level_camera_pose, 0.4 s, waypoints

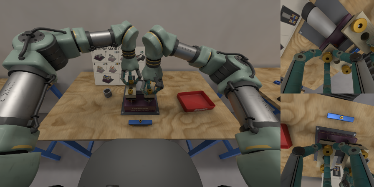R 52 343 361, 0 100 1, -94 -1 34, 35, tips 0 -26 147, 22 13 146, -22 12 147. L -53 344 441, 0 100 0, 94 0 -34, 35, tips 0 25 146, 22 -13 146, -22 -13 146. Base. Head 0 45. Camera 530, 0 71 70, 100 0 0
R513586340500600501406499534035t500500500i500500500m500500500 L487586360500600500594500466035t500500500i500500500m500500500 B500500500 E500500

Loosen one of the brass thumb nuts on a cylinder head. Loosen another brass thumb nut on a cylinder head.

R513586340500600501445500584035i500500501m500499500 L487586360500600500555500416035 E501499
